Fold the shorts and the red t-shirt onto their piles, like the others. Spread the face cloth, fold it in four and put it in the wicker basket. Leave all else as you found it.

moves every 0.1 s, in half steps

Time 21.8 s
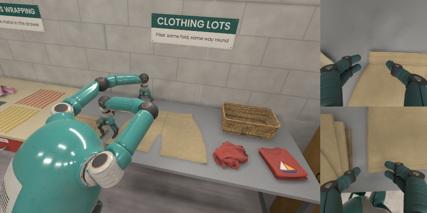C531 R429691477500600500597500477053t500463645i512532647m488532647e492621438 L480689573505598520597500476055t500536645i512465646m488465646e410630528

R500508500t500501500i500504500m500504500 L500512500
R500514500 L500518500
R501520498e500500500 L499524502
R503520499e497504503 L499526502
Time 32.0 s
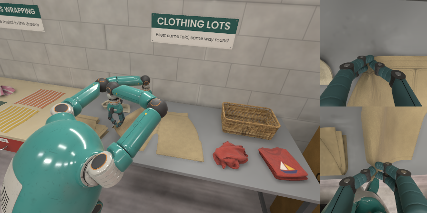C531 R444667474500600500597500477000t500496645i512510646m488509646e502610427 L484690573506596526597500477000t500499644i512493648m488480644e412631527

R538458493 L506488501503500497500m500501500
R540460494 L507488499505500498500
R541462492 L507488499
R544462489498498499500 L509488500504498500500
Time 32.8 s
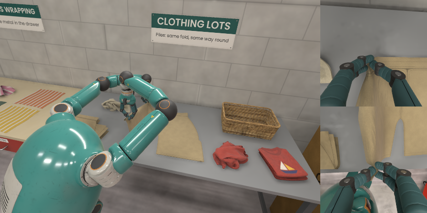C531 R462650470500600500597500478000t500496645i512510646m488509646e511604415 L487685573508595531597499478000t500499644i512492648m488480645e413629526

R529484494 L506494501
R520488496 L504496500
R512494499
hold
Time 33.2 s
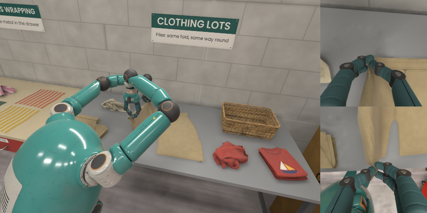C531 R467648469500600500597500478000t500496645i512510646m488509646e513604412 L488684573508594533598499479000t500499644i512492648m488480645e414628526

hold
hold
R498500499500498500500
hold
hold
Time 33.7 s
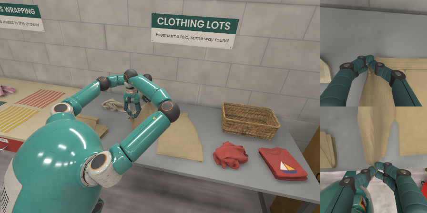C531 R467648469500600500598500478000t500496645i512510646m488509646e513604412 L488684573508594533598499479000t500499644i512492648m488480645e414628526

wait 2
B501499500
B503496500
B507490500
B511484500
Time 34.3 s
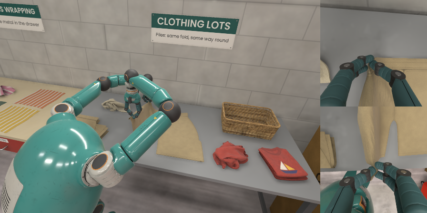C531 R469648469500600500598500479000t500496645i512510646m488509646e516604412 L490684572508594533598499479000t500499644i512492648m488480645e416628525

B515479500
B518475500
B520471500
B522468499
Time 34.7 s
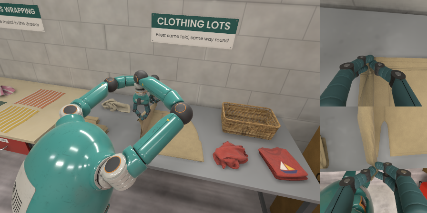C531 R482648466500600500598500478000t500496645i512510646m488509646e528604409 L503684570508594533598499479000t500499644i512492648m488480645e429628523

B524466499
B525465500
B525465500
B525465499
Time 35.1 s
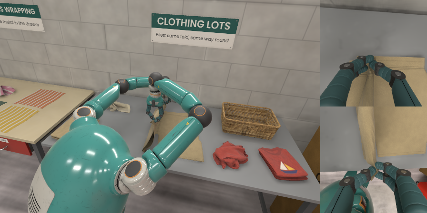C531 R501648461500600500598500478000t500496645i512510646m488509646e547604405 L522684565508594533598499478000t500499644i512492648m488480645e447628518

B524466499
B523468500
B521471500
B518475500
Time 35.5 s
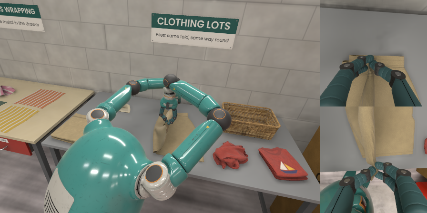C531 R518648457500600500598500478000t500496645i512510646m488509646e564604401 L539684561508594533598499478000t500499644i512492648m488480645e465628515

R498498499 B515479500
B511484500
B507489500
B504495500
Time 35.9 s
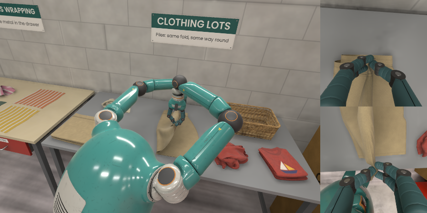C531 R527648455500600500598500478000t500496645i512510646m488509646e573604399 L548684559508594533598499478000t500499644i512492648m488480645e473628512

hold
hold
hold
hold
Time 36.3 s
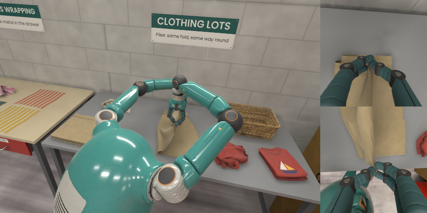C531 R527648456500600500598500478000t500496645i512510646m488509646e573604399 L548684559508594533598499478000t500499644i512492648m488480645e474628513

hold
hold
hold
hold
R503502499
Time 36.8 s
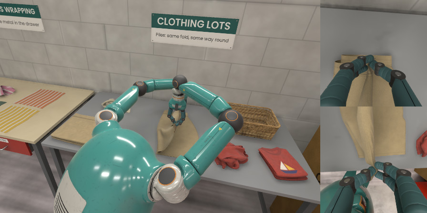C531 R527648455500600500598500478000t500496645i512510646m488509646e573604399 L548684559508594533598499478000t500499644i512492648m488480645e474628513

R512506499 L503502499
R524514496 L504504500
R538524493 L507506499503500499500
R548532491 L509508500
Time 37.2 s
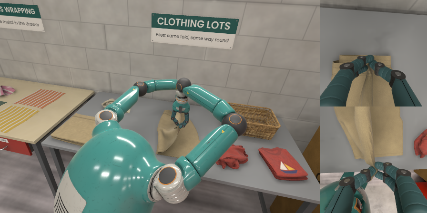C531 R534652454500600500598500478000t500496645i512510646m488509646e577607396 L549685559509594534598499478000t500499644i512492648m488480645e474629512

R551536490 L509510500503500499500
R550538492 L509512500
R547540493 L507512499504500502500
R545542492 L507512499
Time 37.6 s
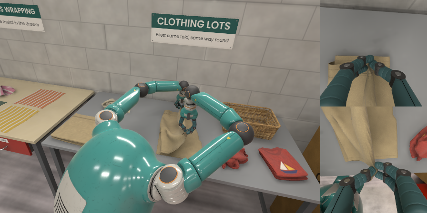C531 R544661453500600500598500478000t500496645i512510646m488509646e583613391 L551687559508593536598500478000t500499644i512492648m488480645e476630512

R541544492 L508514497503500499500
R541546492 L507514499
R538548493 L506514501
R538550493 L508514502501498498500
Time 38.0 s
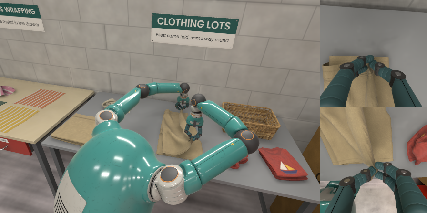C531 R553671451500600500598500478000t500496645i512510646m488509646e587619386 L553690559509593537598499479000t500499644i512492648m488480645e478632511

R536552494e515524481 L509516500
R532552493e513520482 L507516499503500499500
R527554495 L506516501
R526556496 L504518500500498500500
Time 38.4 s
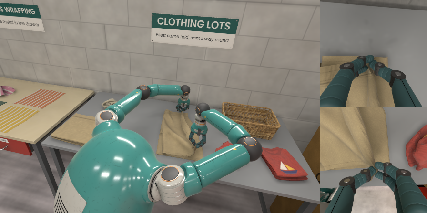C531 R559681450500600500598500478000t500496645i512510646m488509646e590625382 L554694559509592538598499479000t500499644i512492648m488480645e479634511

R524556496500498500500 L506516501
R520556496 L506518501
R515552496501498498500 L504514500
R512546499 L504512502
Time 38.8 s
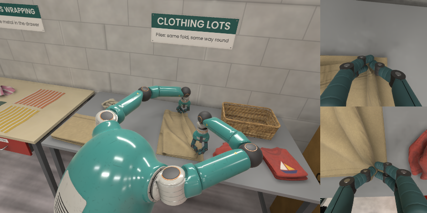C531 R564695449500600500598500479000t500496645i512510646m488509646e592631381 L556697559509592538598499480000t500499644i512492648m488480645e481636510

R509534500500498500500 L504510502
R504524500 L502508501
R503512499
hold
